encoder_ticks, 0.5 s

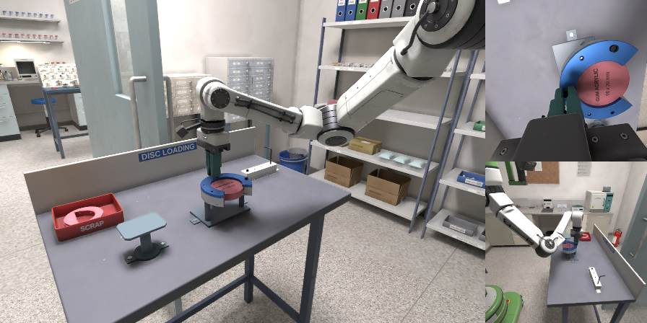R joints -152 -46 101 107 49 -109 158, 799 162 118, 0 -1 -100, -100 2 0, 8. Torso joints 567. Base. Camera 179 586 441, 71 -61 -36, -65 -76 2
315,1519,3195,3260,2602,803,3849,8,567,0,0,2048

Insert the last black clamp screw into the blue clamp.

317,1523,3198,3261,2600,806,3856,22,567,0,0,2048
